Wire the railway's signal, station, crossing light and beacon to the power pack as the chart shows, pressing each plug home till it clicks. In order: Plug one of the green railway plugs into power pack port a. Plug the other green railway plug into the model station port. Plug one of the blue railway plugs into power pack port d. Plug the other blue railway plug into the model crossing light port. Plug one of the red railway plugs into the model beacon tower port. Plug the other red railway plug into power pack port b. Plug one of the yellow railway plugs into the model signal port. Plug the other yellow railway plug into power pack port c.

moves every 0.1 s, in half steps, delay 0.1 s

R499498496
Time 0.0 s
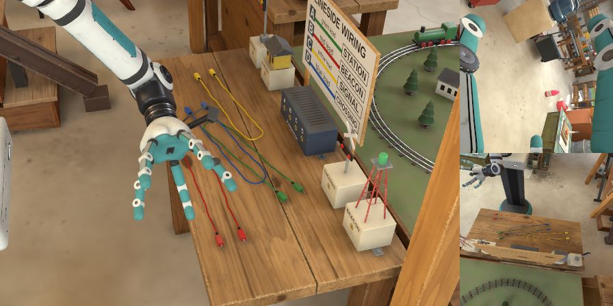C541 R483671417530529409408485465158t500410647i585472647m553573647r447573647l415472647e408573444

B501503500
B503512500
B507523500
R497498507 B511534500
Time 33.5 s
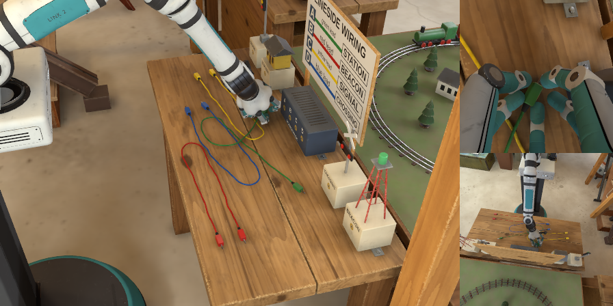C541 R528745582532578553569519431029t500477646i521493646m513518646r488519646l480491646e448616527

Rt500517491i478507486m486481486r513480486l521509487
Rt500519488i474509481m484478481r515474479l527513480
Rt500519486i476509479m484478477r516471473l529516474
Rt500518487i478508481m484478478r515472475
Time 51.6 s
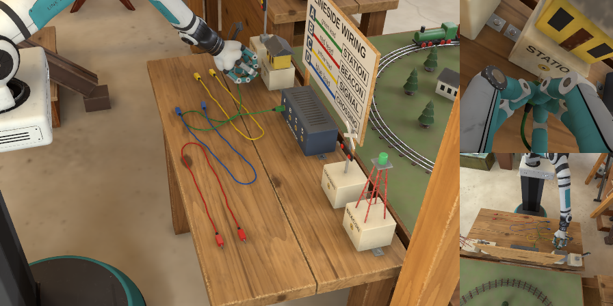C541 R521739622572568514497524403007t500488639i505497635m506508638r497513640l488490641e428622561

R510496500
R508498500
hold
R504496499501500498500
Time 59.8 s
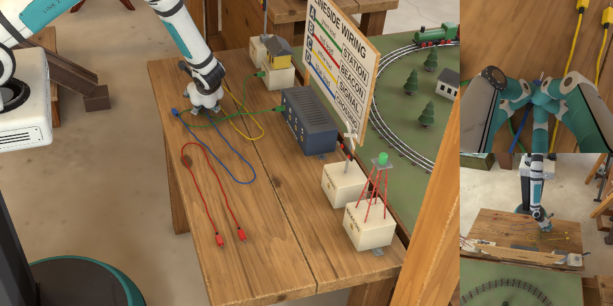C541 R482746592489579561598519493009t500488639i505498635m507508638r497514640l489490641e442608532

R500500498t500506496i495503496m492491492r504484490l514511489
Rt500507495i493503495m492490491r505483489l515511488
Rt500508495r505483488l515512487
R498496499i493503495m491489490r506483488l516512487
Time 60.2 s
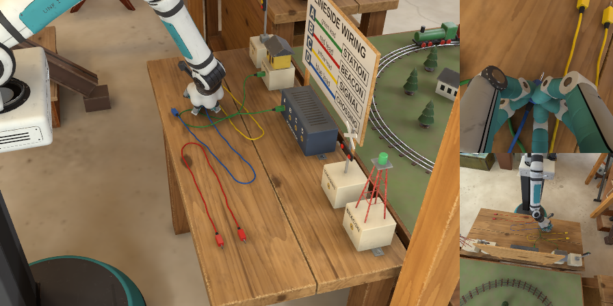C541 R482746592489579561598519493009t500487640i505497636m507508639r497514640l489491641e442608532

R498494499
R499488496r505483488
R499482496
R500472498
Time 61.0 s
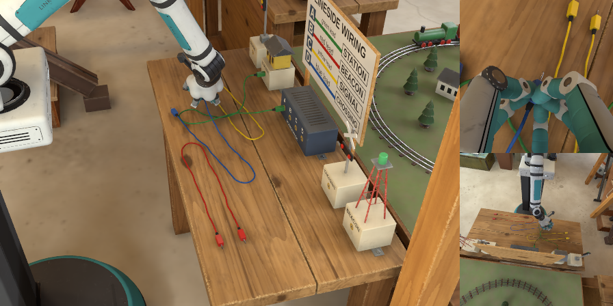C541 R482737592489579561598519493009t500488640i505497636m507508639r497514640l489491641e438601530

hold
hold
R504486491494506501500
R510476479486514501500
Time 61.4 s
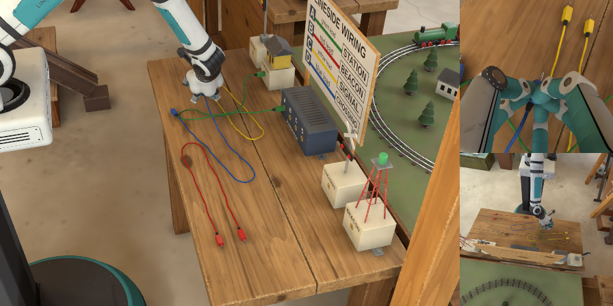C541 R482735592489579560598519492009t500488640i505497636m507508639r497514640l489491641e437599530

R523474458478526501500
R536478436472538502500
R549482419471548500500t500510493i490504492m489486487r507480485l519513483
R556490413472552496500t500513491i487505489m487484484r509477482l522515480
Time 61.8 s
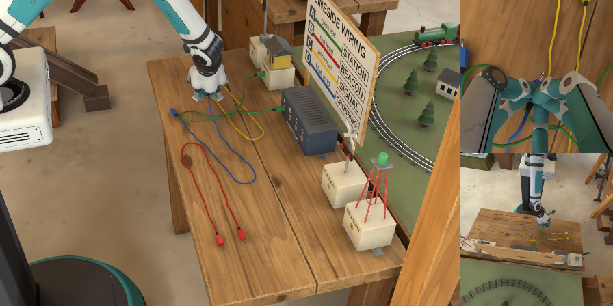C541 R489731581501588547593517467009t500488640i505497636m507508639r497514640l489491641e433592526

R557498411476554493500i486505488m487483483r509477481l523515479
R560500414482554492500i487505489
R559504419485554489500
R556508423489552488500
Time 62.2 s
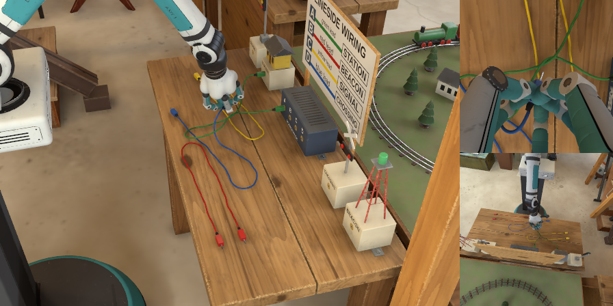C541 R503730562520594528572505431008t500488639i504498635m507508639r497514640l489491641e432590522

R549510435497546486500
R543510445501540487500
R538512450501536487500
R548516450507542484500
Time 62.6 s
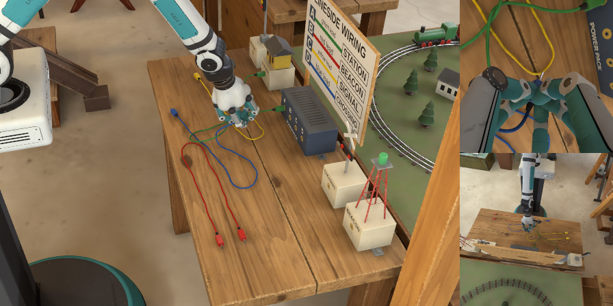C541 R514732549536592517546499411008t500488639i504498635m507508639r497514640l489491641e435592519

R561520445515552478500
R564522448517550477500
R555520465518540479500
R546516479520530481500
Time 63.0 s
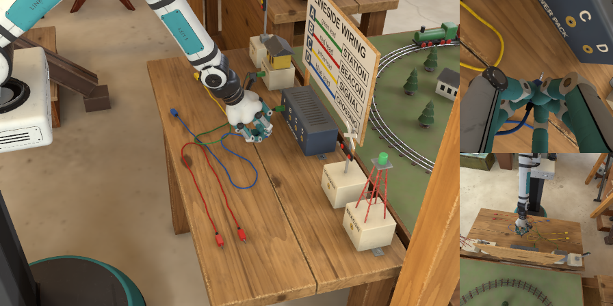C541 R528737539553584511513505401008t500488639i504498635m507508639r497514640l489491641e441599518

R543512490521524483500
R538508497519520485500
R531504503516512488500
R523502503508506492500t500511492i488504491m487484485r507478483l522514481
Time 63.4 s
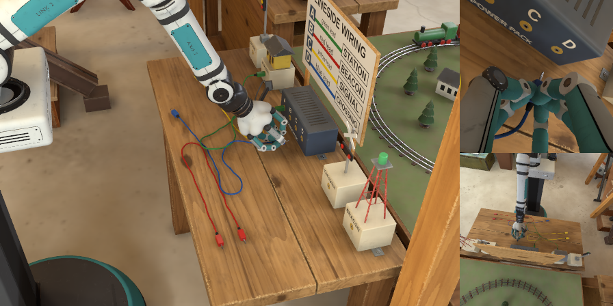C541 R537739538564576512497519402008t500488639i504498635m507508639r497514640l489491641e446605517

R513498501503502495500t500506496i494502496m491490491r503483489l515512487
R502498500t500505497i496502498m493492493r502485491l513511489
hold
hold
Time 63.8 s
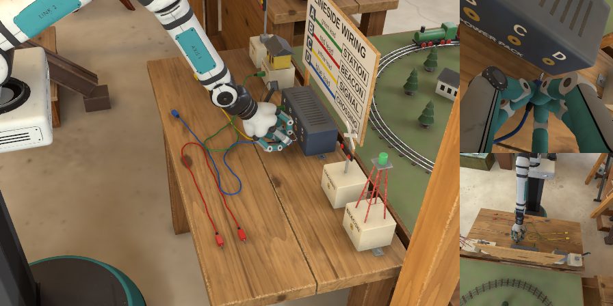C541 R540739538567573513496521402009t500488640i504498635m507508639r497514640l489491641e446606517

Rm492491492l514511489
Rt500506496i495502496r503484490l515512488
R500498498501500496500t500507495i494503495m491490491r504483489l516512487
R501498498505498487500t500508495i493503495m491489490l516512486
R502498500507496484500i493503495r505482488l517512486
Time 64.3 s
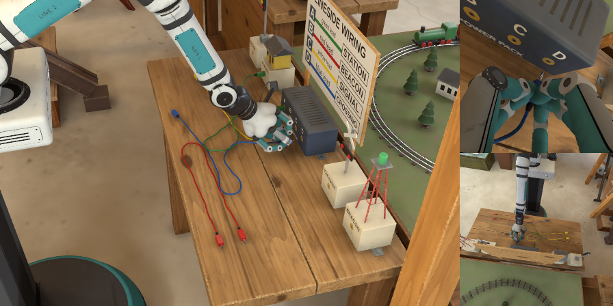C541 R540739538568572514497522403009t500488640i504498635m507508639r497514640l489491641e447607517

R506498501504496489500t500508494i492503494m490488489r505481487l518513485
R510498500t500509494
R513498501
R511498502
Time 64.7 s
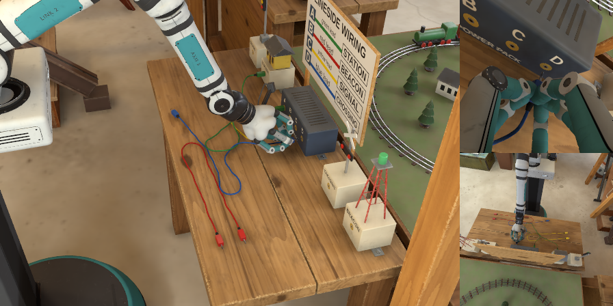C541 R542739539573567517500524403009t500488639i504498635m507508639r497514640l489491641e448609517

R509498502
R506496501
R506496499
R504498499501500494500
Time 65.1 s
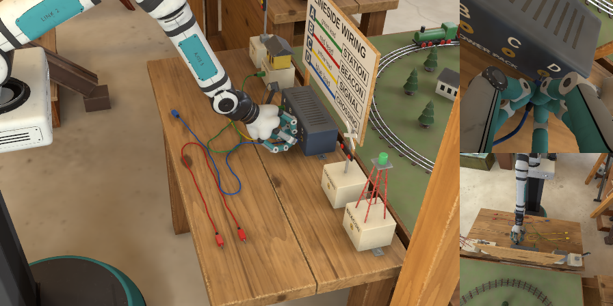C541 R544739539573567517500524403009t500488639i504498635m507508639r497514640l489491641e448609517

R500498500506500480500t500510493i491504493m489486487r506480485l519514483
R496498499509500467500t500511492i489504491m488485485r507478483l521514481
R495500497510502463500t500513491i487505490m487483484r508476482l523515479
R495500497509500467500r509477481l522515480
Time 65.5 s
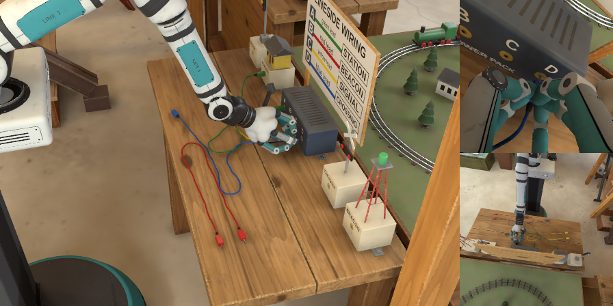C541 R544739539583553519504528404008t500488639i504498635m507508638r497514640l489490641e451615517

R498498499506500480500
hold
Rr509477481
hold
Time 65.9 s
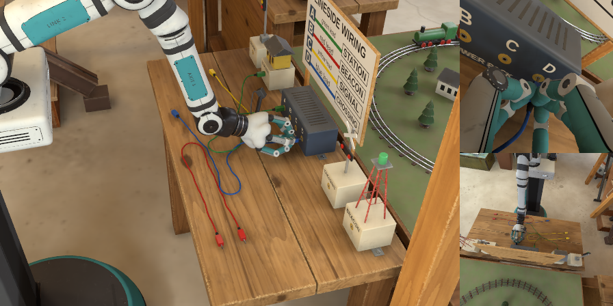C541 R544739539588542521508530405008t500488639i503499635m507508639r498514640l489491640e452618518

R501498498
R504498501
R509498502
R513498501
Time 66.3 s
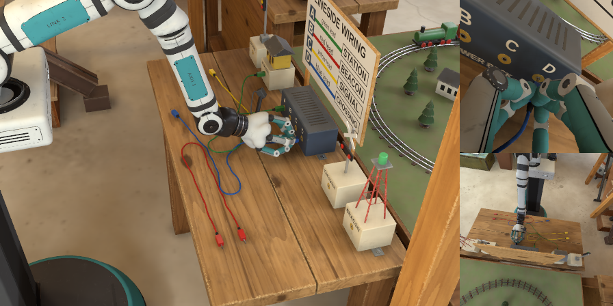C541 R544739539588542521508530405008t500489639i503499635m507508639r498514640l489491640e452618518

R513498501t500512491
R513498501
R515498503
R515498503i489504490
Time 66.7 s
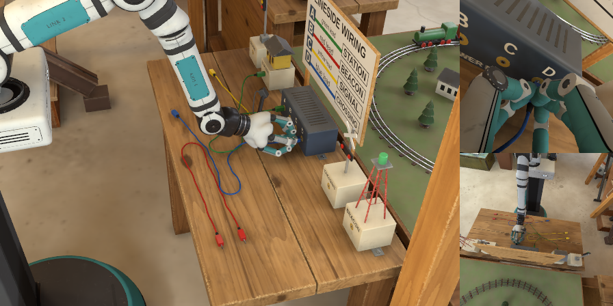C541 R546739540588543521507530405008t500489639i503499634m507508639r498514640l489491640e452619518

R517498502
R517496504
R517496502
hold
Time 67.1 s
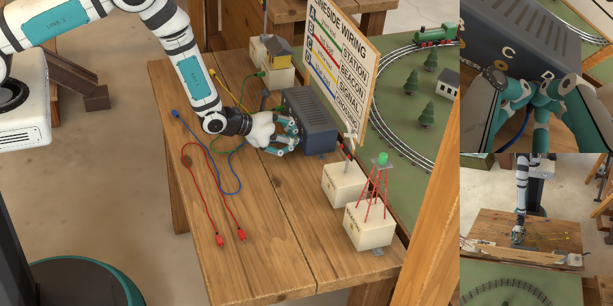C541 R547739540588543521507530405008t500489639i503499634m507508639r498514639l489491640e452619518

R511498502
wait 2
R504498499
R496498499502500500500t500511492i489504491m487484484r508478483l521514481
R493498497t500510493i490504493m488485486r507478484l520514483
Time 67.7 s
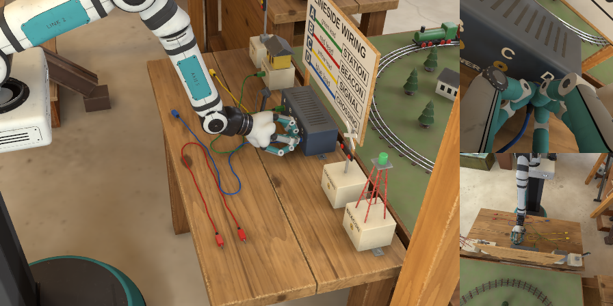C541 R547739540588542521508531405008t500489639i503499634m507508639r498514639l489491640e452619518

R493496497i491503493m488486486r508480484l520512483
R491492496t500505497i497501498m492491492r504485491l514509490
R491488496t500494503i511497507m501503502r495497501l499503500
R489486496t500486507i521494512m508513508r488507507l487499506
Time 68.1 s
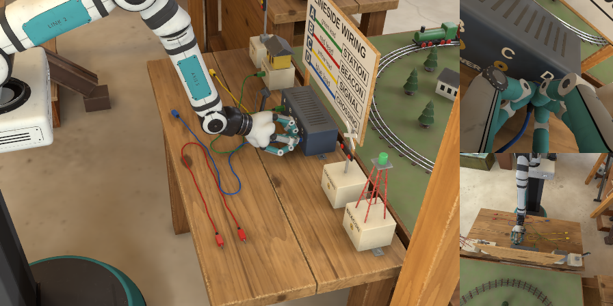C541 R547738540588542521508531405009t500488640i503498635m507508639r498514640l489491641e452618518

R485484495i521494511r487508506l487499505
R480482494t500488504i519495507m508513505r486511505l483499505
R480480494500498500500r491508502l490500502
R474472496498490500500t500496501r496503501l495501501
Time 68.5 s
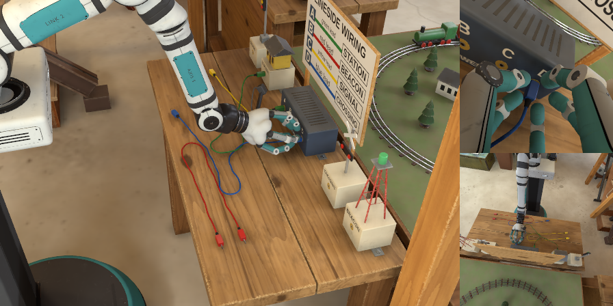C541 R543735539588542521508531405039t500473646i525492646m516521646r484523647l474490647e450613517

R461468499497482503500r500500499
R439464510497468505500t500499500
R419464523496456507500
R407470532496450509500
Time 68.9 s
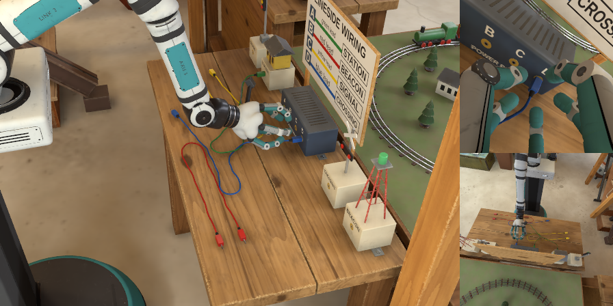C541 R532728541582545536524529407044t500470647i529491646m518524647r482524646l471491647e445603512

R400478540494448510500
R399484542494446510500
R398488546494444510500
R400492546492442508500
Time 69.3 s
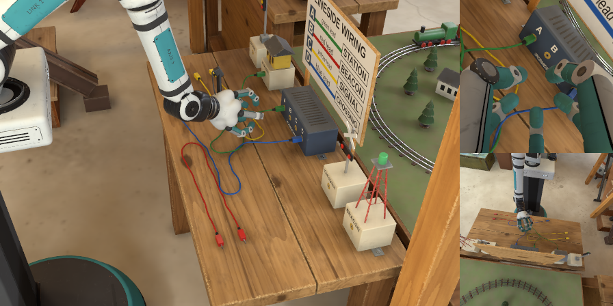C541 R510724551560552561556527422044t500470646i529491646m518524647r482524646l471491647e439594508

R404496545492440508500
R410500546491440506500
R412502545489442505500
R418504544488442503500
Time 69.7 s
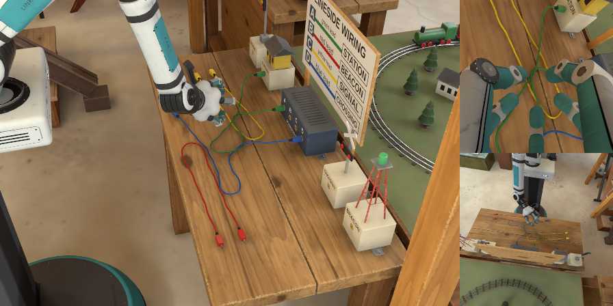C541 R491724560531559575580526446044t500470646i529491646m518524647r482524646l471491647e437591508

R422506543488442501500
R428510541485442499500
R433512538485440497500
R439514537485442495500
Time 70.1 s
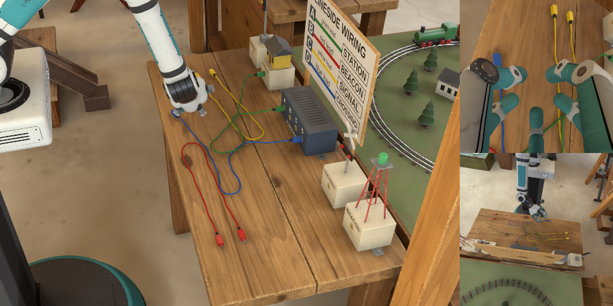C541 R471726571495568573597522487044t500470646i529491646m518524647r482524646l471491647e434590516

R444516534485446495500
R455518527485452495500
R467520518487460495500
R480518511491472496500
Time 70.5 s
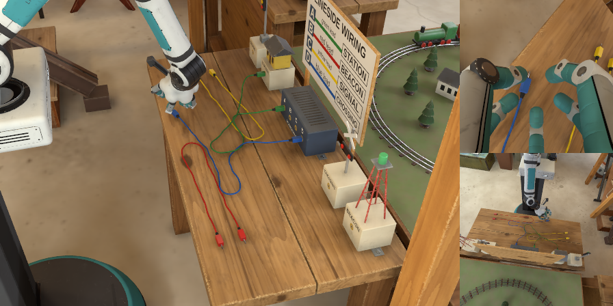C541 R460730577472576558596519522044t500470646i529491646m518524647r482524646l471491647e434593524

R489516505496484499500
R494510501498492500500
hold
hold
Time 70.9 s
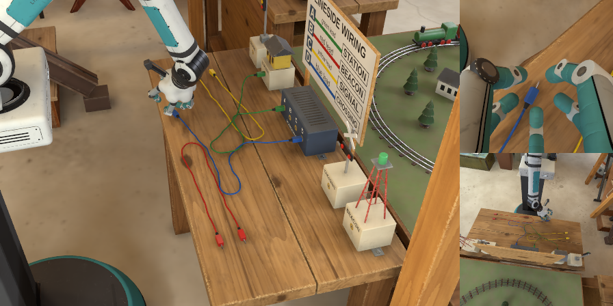C541 R458734578466578552593519533044t500470646i529491646m518524647r482524646l471491647e435595526

hold
R505512505500502500500
R511526510
R511532512500502500500
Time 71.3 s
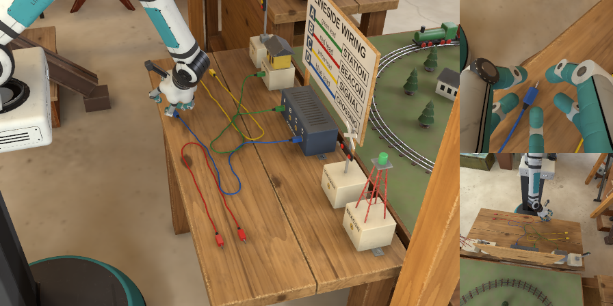C541 R459737580466578552593519532044t500470646i529491646m518524647r482524646l471491647e436597528

R508528508
R505524503500502500500
R502524500
R502520500
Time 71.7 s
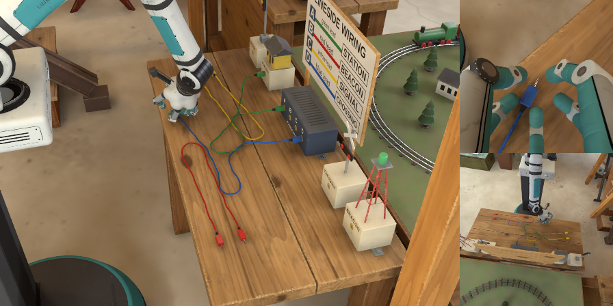C541 R460743581466578552593519531044t500470646i529491646m518524647r482524646l471491647e440603530

R500514500t500501500i498500500m499499500r500499500l503501499
R500506498t500502499i497501499m498497499r501498499l504501498
R498506499t500510496i486504494m491488494r507490495l513505494
Rt500519491i475508486m484478486r514480488l524509487
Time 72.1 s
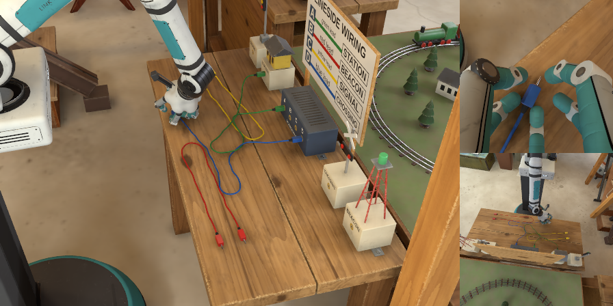C541 R461745581467579552593519531036t500473645i525492645m515521645r485521644l477492645e441604530

R498502499t500526485i466511476m479471476r520472478l533511477
Rt500520487i473509479m484477479r516474478l528512478
Rt500507496i490504494m491489491r507483489l517512487
Rt500510494i488505492m488484486r508479484l522515481
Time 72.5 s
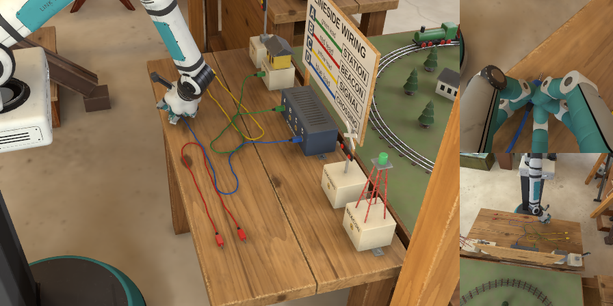C541 R460746581467579552593519531008t500488638i505498634m507508638r497513639l489490640e441605530

Rt500510493i488505491m488484485
Rt500514492i485506489m486482483r510476482l524516479
hold
R500496498
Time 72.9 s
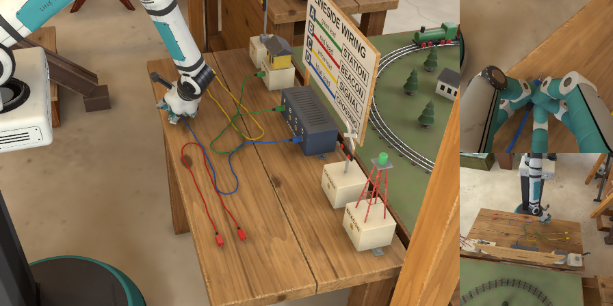C541 R460746581467579552593519531008t500489639i505498635m507508639r497514640l489490641e441605530

R500490498t500513491r510476480l525516478
R498482499i485505488
R498474499m486481482
R498468499
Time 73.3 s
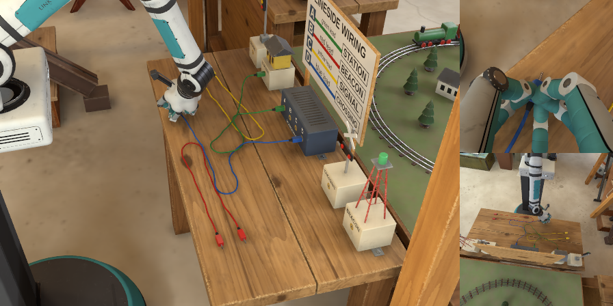C541 R460743582467579552593519531008t500489639i504498636m507508639r497514640l489490641e439602530

R500462498
R499462496
R499472496
R498486499
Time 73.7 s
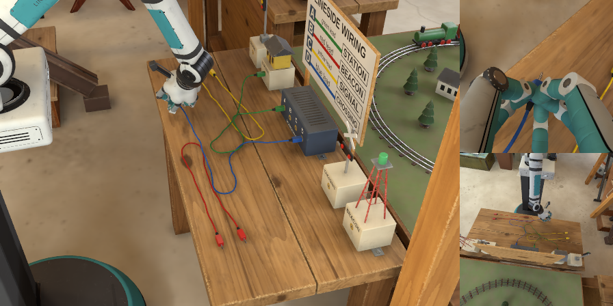C541 R461735581467579552593519531008t500489639i504498636m507508639r497514640l489490641e436597528

hold
hold
hold
R509494486502512501500
R520490471502524501500
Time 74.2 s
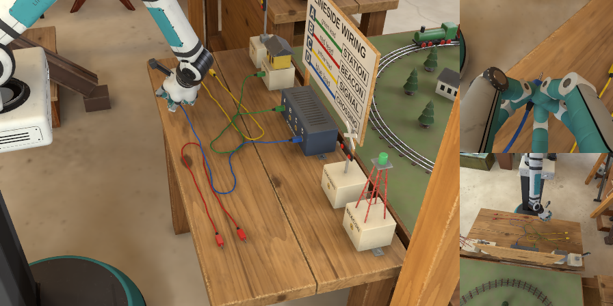C541 R461735581467578553594519530008t500489639i504498636m507508639r497514640l489490641e436596527

R539488446505538503500
R555490426505548503500
R568494412505552503500
R573498409504552501500
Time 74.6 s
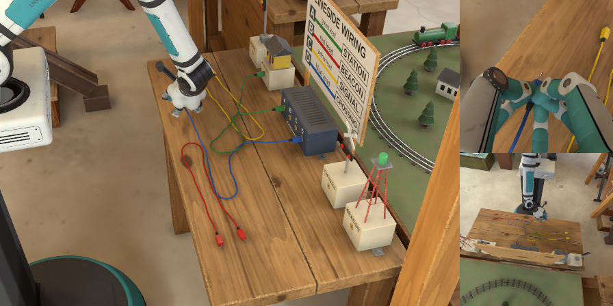C541 R471733569483576563598521500008t500489639i504498636m507508639r497514640l489490641e438594515

R575500407504552499500
R575500407503550497500
R575500407503548497500
R575502409503548497500
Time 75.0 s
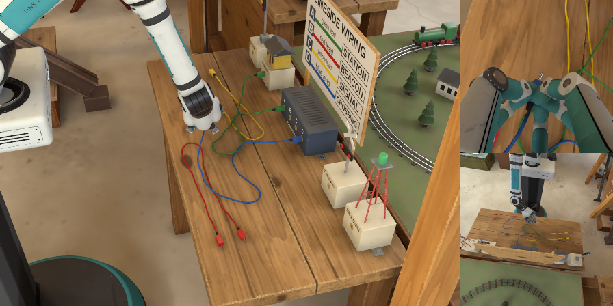C541 R489733549509574567591521464008t500489639i504498636m507508639r497514640l489490641e440595502

R575504409503546495500
R577504408501544494500
R578504410501544494500
R578504412503544493500
